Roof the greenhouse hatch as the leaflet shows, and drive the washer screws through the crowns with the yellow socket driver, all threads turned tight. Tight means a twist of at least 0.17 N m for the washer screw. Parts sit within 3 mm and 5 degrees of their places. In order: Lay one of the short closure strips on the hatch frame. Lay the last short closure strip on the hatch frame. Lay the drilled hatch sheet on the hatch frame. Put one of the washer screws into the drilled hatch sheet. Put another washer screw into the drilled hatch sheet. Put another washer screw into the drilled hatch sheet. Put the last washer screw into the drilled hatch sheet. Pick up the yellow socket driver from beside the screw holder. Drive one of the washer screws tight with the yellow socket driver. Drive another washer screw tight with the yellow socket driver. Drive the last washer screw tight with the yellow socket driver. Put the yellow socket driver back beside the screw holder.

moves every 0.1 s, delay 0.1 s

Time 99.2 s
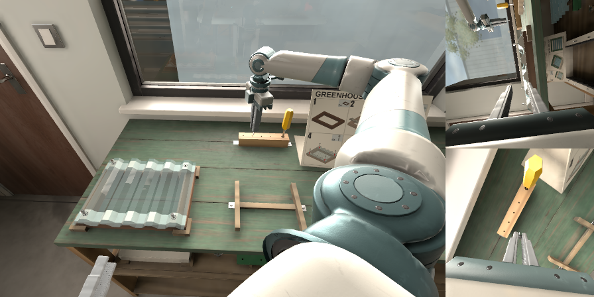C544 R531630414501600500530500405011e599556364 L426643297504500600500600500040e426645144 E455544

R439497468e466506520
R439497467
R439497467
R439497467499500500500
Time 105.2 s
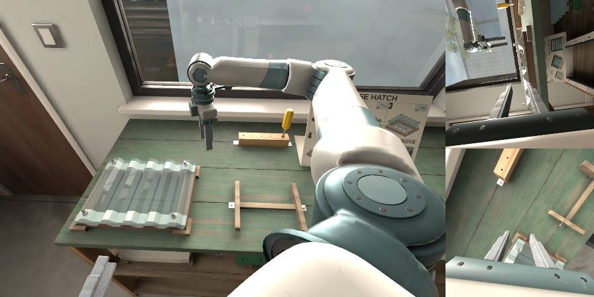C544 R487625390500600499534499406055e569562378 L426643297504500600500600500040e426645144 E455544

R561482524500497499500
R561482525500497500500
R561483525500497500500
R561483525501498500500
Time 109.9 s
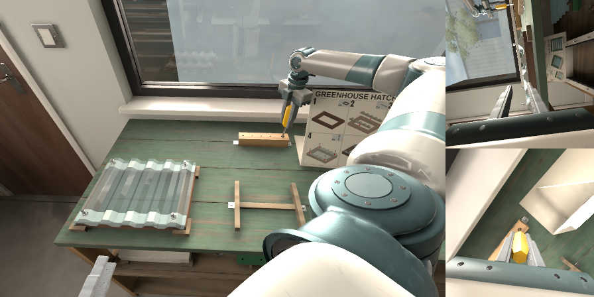C544 R566632424500600500546500411028e612551354 L426643297504500600500600500040e425645144 E455544

R494471496500497500500
R483473492500493500500
R470476486500490500500
R456480480500486500500
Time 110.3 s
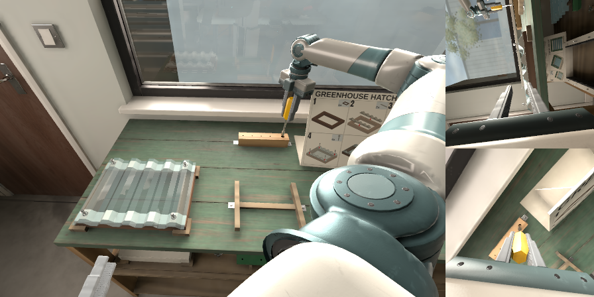C544 R564622424500600500549500413028e612550354 L425643297504500600500600500040e425645144 E455544

R446484475500484500500
R441487473500483500500
R438490471500483500500
R438491472500482500500
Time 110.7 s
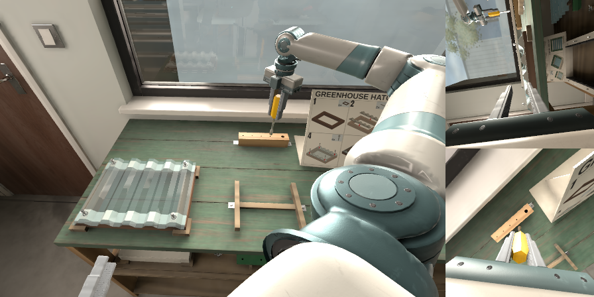C544 R547616417500600500564500423028e608552357 L426643297504500600500600500040e425645144 E455544

R438492471499482500500
R438492472499482501500
R438493471499483501500e464507524
R439493472500483501500
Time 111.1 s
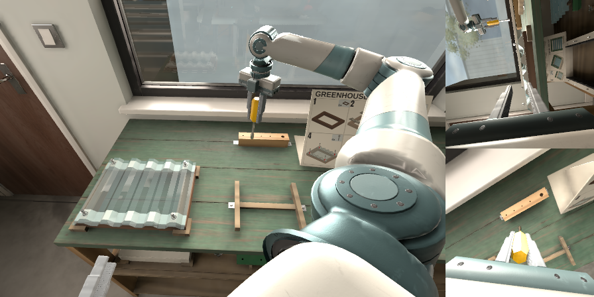C544 R526614407500600500578500438028e599556365 L426643297504500600500600500040e426645144 E455544

R438492472500482500500
R438493471500482500500
R438493472500482500500
R438493472500482500500
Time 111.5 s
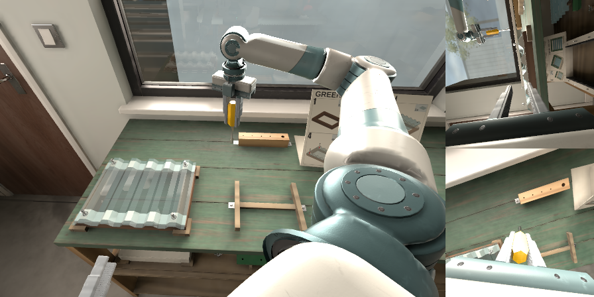C544 R505612398500600500590500455028e585558373 L426643297504500600500600500040e426645144 E455544

R438493472500482501500
R438494471500482501500
R439497471500483501500
R444501473500484500500e444503511
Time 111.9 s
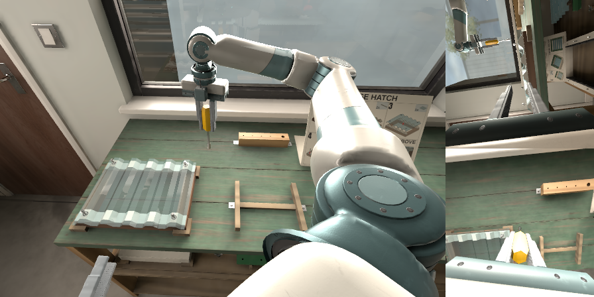C544 R484610389500600500597500476028e566561379 L426643297504500600500600500040e426645144 E455544

R451505477500486500500e451505507
R465510484500489500500e466506504
R479513489500493501500
R492511495
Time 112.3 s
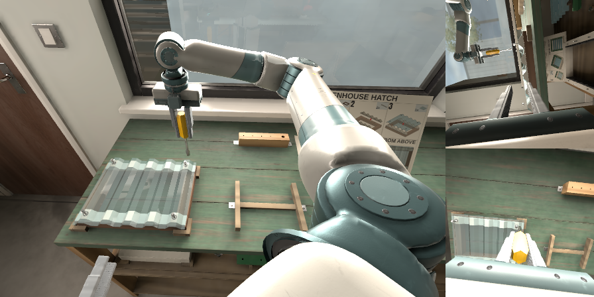C544 R467612381501600500600499493028e549563382 L426643297504500600500600500040e426645144 E455544

hold
hold
hold
hold
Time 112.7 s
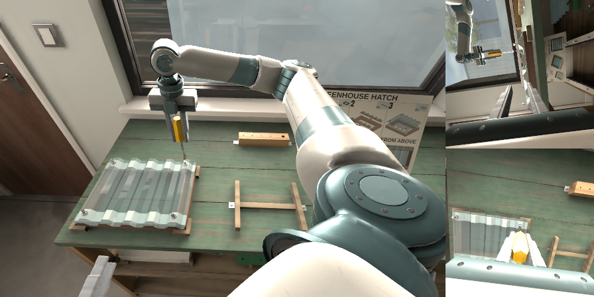C544 R464614380500600500600500496028e548564382 L426643297504500600500600500040e426645144 E455544

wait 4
R500503499
R500508498
R500509498
R500506499
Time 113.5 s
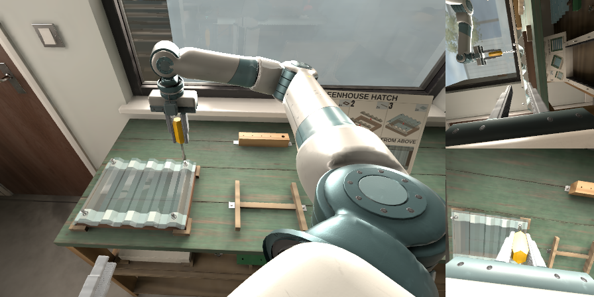C544 R464616380500600500600500496028e548564382 L426643297504500600500600500040e426645144 E455544

R500504499
R500503499
R500504499
R500504499
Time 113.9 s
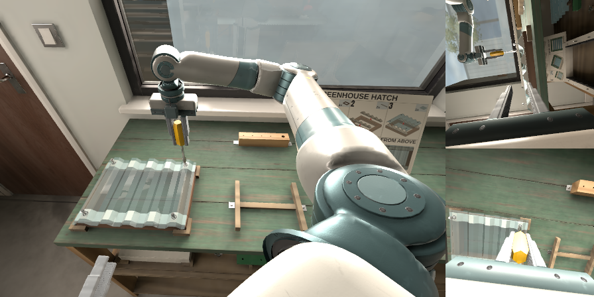C544 R464618380500600500600500496028e548566382 L426643297504500600500600500040e426645144 E455544

R500503499
R500502499
hold
hold
R500500499500523500500
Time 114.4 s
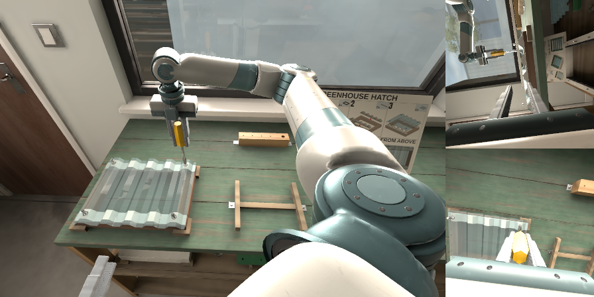C544 R464619380500600500600500496028e548566382 L426643297504500600500600500040e426645144 E455544

R500500499500546500500
R500500499500564500500
R500500499500569500500
R500500499500570500500e499501500
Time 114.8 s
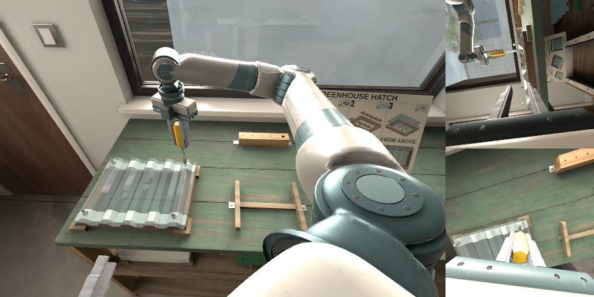C544 R464619380500600500585500447028e548567382 L426643297504500600500600500040e426645144 E455544

R500500499500571500500
R500500499500571500500
R500500500500571501500
R500500500500570501500
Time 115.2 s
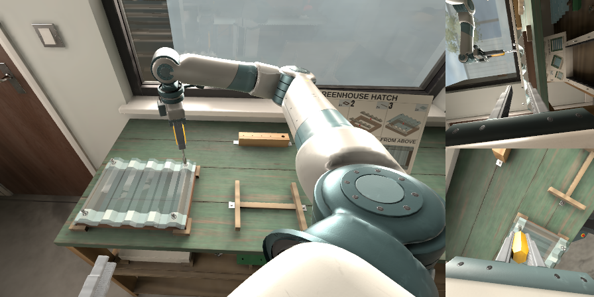C544 R464619380500600500518500402028e548567382 L426643297504500600500600500040e426645144 E455544

R500500500500570501500
R500500500500570500500
R500500500500570500500e498504499
R500500500500571500500
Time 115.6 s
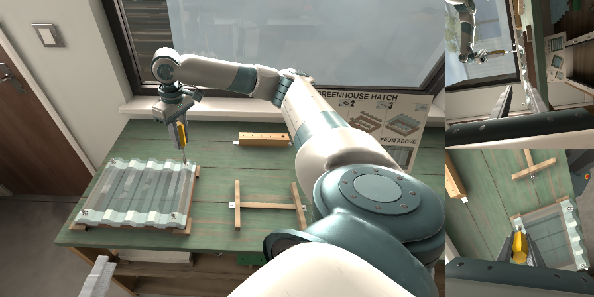C544 R464620380500600500448500414028e547569382 L426643297504500600500600500040e426645144 E455544

R500500499500571501500
R500500499501571501500e500502500
R500500499501570501500
R500500499500570500500
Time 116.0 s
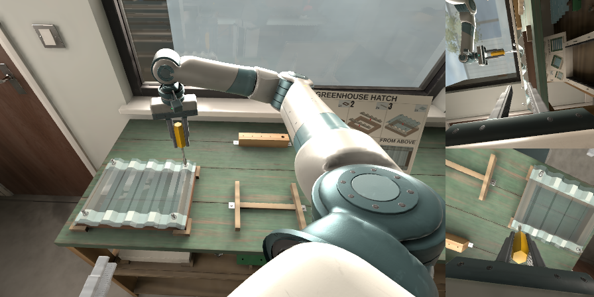C544 R464620381500600500400500491028e547571381 L426643297504500600500600500040e426645144 E455544

R500500500500570501500
R500500499500570501500
R500499499501565501500
R500495499501539500500e500495501
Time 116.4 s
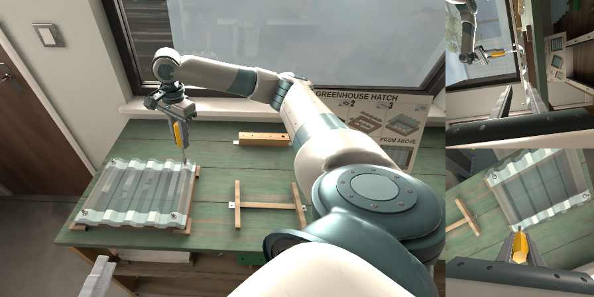C544 R464620381500600499426500567028e547572381 L426643297504499600500600500040e426645144 E455544

R500491499501507500500e501486502
R500491499500472501500e502484502
R500493499501448501500e501486502
R501497499500435500500
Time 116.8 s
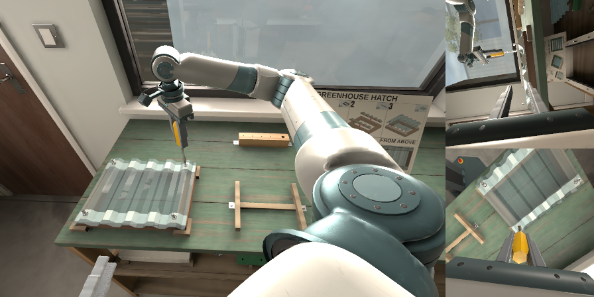C544 R464619380500600500429500571028e547570382 L426643297504500600500600500040e426645144 E455544

R500498499500430500500
R500498499500430500500
R500498498500429500500
R500498498501430500500
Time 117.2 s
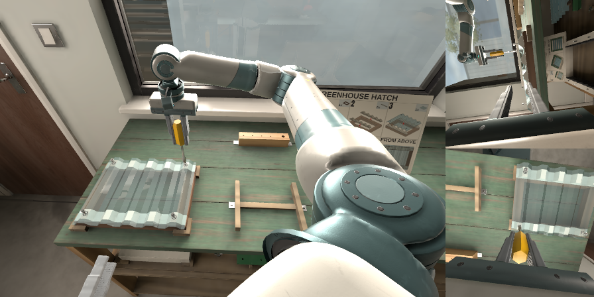C544 R464618380500600500400500497028e548567382 L426643297504500600500600500040e426645144 E455544

R500499498501429500500
R500499499501429500500e499497500
R500499499500429499500
R500498499500429499500
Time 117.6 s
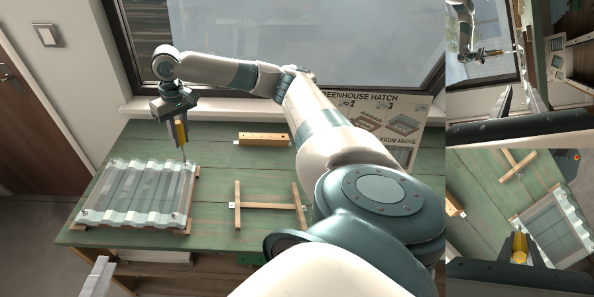C544 R464618380500600500435500424028e548567382 L426643297504500600500600500040e426645144 E455544

R500499498500429500500
R500499498501429500500e501496501
R501499498501430500500
R501498498501430500500
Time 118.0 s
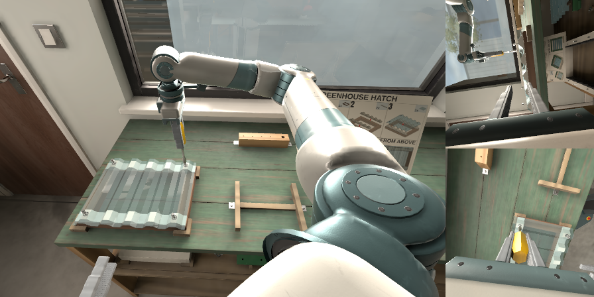C544 R464618380500600500513500401028e548566382 L426643297504500600500600500040e426645144 E455544

R500498499500429500500
R500499499500429500500
R501499499500429500500
R501499499500429500500e500497500
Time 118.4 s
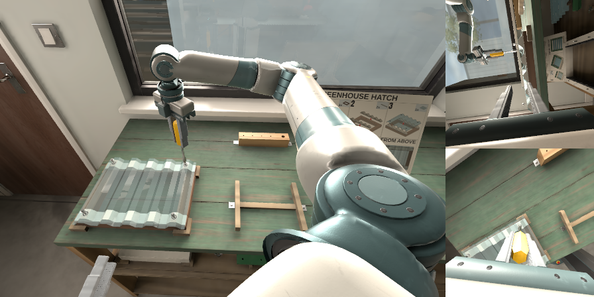C544 R464618380500600500582500443028e548565382 L426643297504500600500600500040e426645144 E455544

R501499499500433500500
R500502499500452500500
R500506499
R500506499
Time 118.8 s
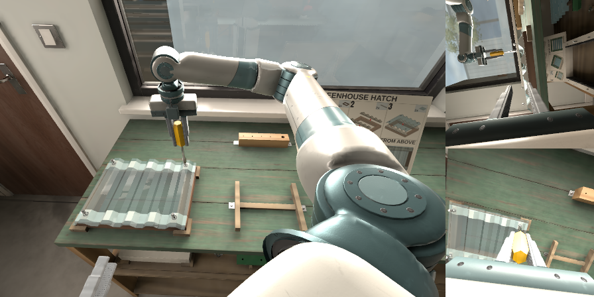C544 R464619380500600500600500510028e548565382 L426643297504500600500600500040e426645144 E455544

hold
R500500498500499501500
hold
hold
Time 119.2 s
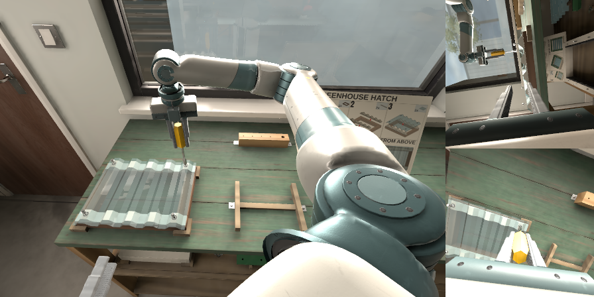C544 R464621380500600500599500513028e548566382 L426643297504500600500600500040e426645144 E455544

R500499499500500500500
R500499499500513500500
R500499499500535500500
R500499499500556500500e499502500
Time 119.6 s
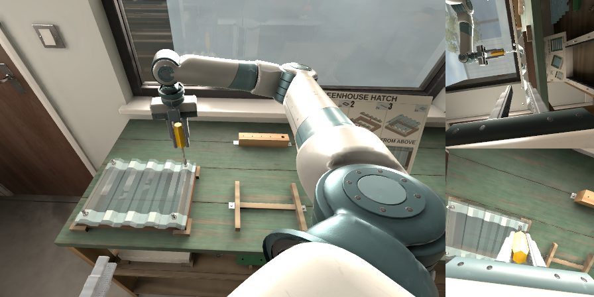C544 R464621380500600500600500506028e548566382 L426643297504500600500600500040e426645144 E455544

R500499499500567501500
R500499499500570500500
R500499499500570500500e499502500
R499499499500571500500
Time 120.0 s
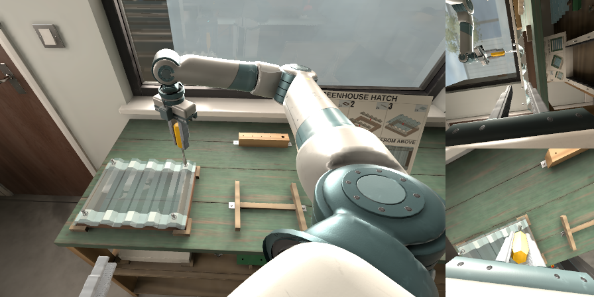C544 R464620380500600500576500435028e548566382 L426643297504500600500600500040e426645144 E455544

R500499499500571500500
R500499499500571501500
R500499499500571501500e500501500
R500499499500571501500
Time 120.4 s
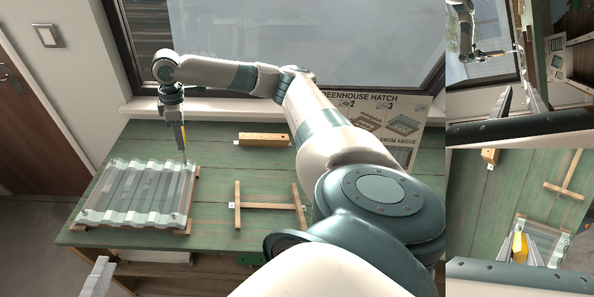C544 R464620380500600500503500400028e548567382 L426643297504500600500600500040e426645144 E455544

R500499499500571500500
R500499499500571500500
R500499499500571500500
R500499499500571501500
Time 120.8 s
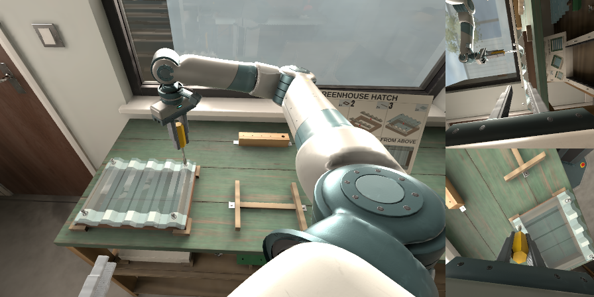C544 R464620380500600500428501431028e548567382 L426643297504500600500600500040e426645144 E455544

R500499499500571501500
R500499499500571501500e500503499
R500499499500571501500
R500499499500571501500
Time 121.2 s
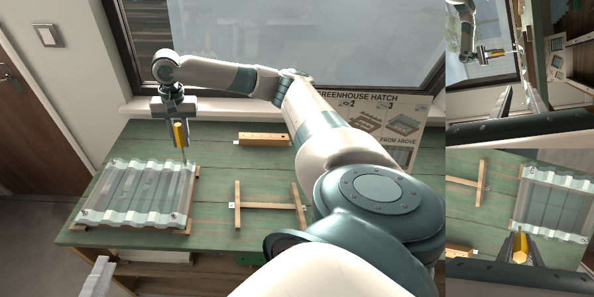C544 R464621380500600500400500507028e547570382 L426643297504500600500600500040e426645144 E455544

R500499499500571501500
R500497499500554501500
R500493499500524501500e499497501
R500491499500488501500e500494501
